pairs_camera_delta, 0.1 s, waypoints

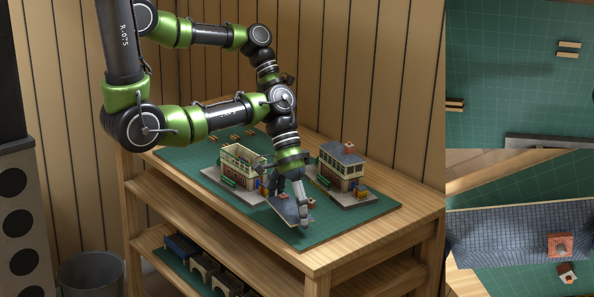R 151 131 1559, 4 89 46, -37 -41 83, 122, tips 0 -70 146, 12 70 147, -12 70 147. L 130 -62 1890, 1 90 44, 59 35 -73, 126, tips 0 74 145, 12 -73 146, -12 -73 147. Base. Camera 862, -1 -90 -44

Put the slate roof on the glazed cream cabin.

R: position x=-24 y=-52 z=+24 rotation rx=+18.7 ry=+38.9 rz=+3.6 grip=-15 thumb thumb_x=+0 thumb_y=+7 thumb_z=+2 index index_x=+0 index_y=-5 index_z=+1 middle middle_x=+0 middle_y=-5 middle_z=+1 | L: position x=+0 y=+0 z=+1 rotation rx=+0.5 ry=-0.1 rz=+0.2 thumb thumb_x=+0 thumb_y=+0 thumb_z=+0 index index_x=+0 index_y=+0 index_z=+0 middle middle_x=+0 middle_y=+0 middle_z=+0 | base forward=-1 left=+0 turn_left=+0.0
